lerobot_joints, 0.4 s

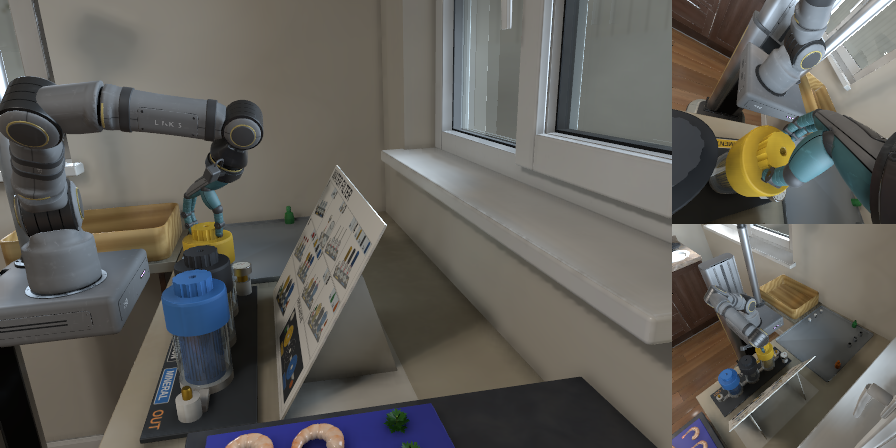R joints -105 -43 -106 91 -16 105 -137, 362 -110 183, 1 2 -100, -78 62 0, 46, tips 12 11 104, 18 69 105, 4 69 106. Torso joints 502. Base. Camera 484 -1009 449, 12 95 -29, 99 -14 -5
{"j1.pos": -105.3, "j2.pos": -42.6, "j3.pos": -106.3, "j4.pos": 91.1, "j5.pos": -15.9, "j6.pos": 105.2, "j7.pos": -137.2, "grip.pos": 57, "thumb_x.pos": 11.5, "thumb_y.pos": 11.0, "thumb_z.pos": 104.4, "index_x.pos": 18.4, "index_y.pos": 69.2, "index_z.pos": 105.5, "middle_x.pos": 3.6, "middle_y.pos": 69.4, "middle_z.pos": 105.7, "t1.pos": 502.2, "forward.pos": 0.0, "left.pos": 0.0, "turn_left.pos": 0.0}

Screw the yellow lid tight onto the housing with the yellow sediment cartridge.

{"j1.pos": -78.8, "j2.pos": -25.7, "j3.pos": -103.0, "j4.pos": 107.7, "j5.pos": 11.3, "j6.pos": 77.0, "j7.pos": -110.4, "grip.pos": 39, "thumb_x.pos": 16.6, "thumb_y.pos": 39.0, "thumb_z.pos": 97.4, "index_x.pos": 17.6, "index_y.pos": 51.6, "index_z.pos": 102.7, "middle_x.pos": 4.1, "middle_y.pos": 57.8, "middle_z.pos": 103.5, "t1.pos": 502.4, "forward.pos": 0.0, "left.pos": 0.0, "turn_left.pos": 0.0}
